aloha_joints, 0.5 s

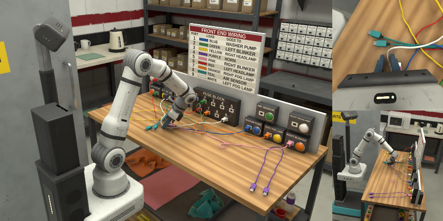R joints 2 20 112 30 69 -138, 475 89 17, -26 47 -84, 87 49 1, 18. Torso joints 362. Base. Camera -522 -926 748, 64 65 -41, 71 -70 0
[0.035, 0.352, 1.951, 0.520, 1.206, -2.401, 0.16, 0.362, 0.000, 0.000, 0.000]

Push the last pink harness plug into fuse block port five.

[0.036, 0.353, 1.952, 0.520, 1.204, -2.403, 0.00, 0.362, 0.000, 0.000, 0.000]
